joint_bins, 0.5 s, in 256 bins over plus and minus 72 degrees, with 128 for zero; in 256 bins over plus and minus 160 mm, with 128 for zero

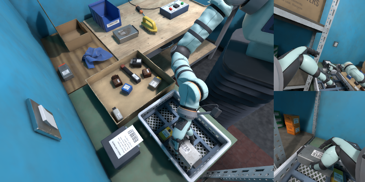R joints 33 27 -19 95 40 -72 87, 600 -165 1006, 30 51 -81, 91 -41 9, 34, tips 12 7 104, 13 70 105, 5 38 52. L joints 44 53 -29 108 109 -40 52, 489 73 1205, -17 -92 -37, -95 25 -18, 81, tips 13 10 103, 18 -89 104, 3 -89 105. Torso joints 344. Base. Camera 740 -234 1525, -42 -33 -84, -52 85 -7

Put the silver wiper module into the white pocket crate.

123 125 124 117 119 147 120 59 129 129 129 128 128 128 128 128 128 128 128 128 128 128 128 128 255 128 128 128 128 128 128 128 128 128 128 128 128 128
